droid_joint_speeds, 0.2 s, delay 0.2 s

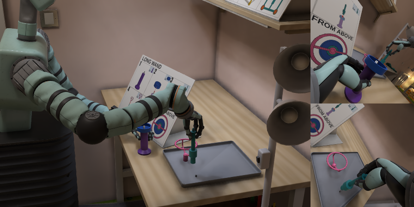R joints 49 70 -32 94 94 -67 20, 581 -326 901, 3 -1 -100, 89 46 2, 6, tips 13 31 104, 18 50 105, 3 49 105. L joints 29 17 -49 92 7 -11 108, 457 -118 805, 0 -99 -17, -100 0 0, 23, tips 12 -21 104, 17 -55 105, 2 -56 105. Torso joints 204. Base. Camera 155 -1522 1555, 22 89 -39, 97 -24 0

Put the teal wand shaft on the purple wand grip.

[0.06, 0.02, 0.07, 0.21, 0.45, -0.19, -0.50, 1.00, 0.000, 0.000, 0.000, 0.000, 0.000, 0.000, 0.000, 0.000, 0.000, 0.00, 0.00, 0.00, 0.00, 0.00, 0.00, 0.00, 0.90, 0.000, 0.000, 0.000, 0.000, 0.000, 0.000, 0.000, 0.000, 0.000, 0.000, 0.000, 0.000, 0.00]
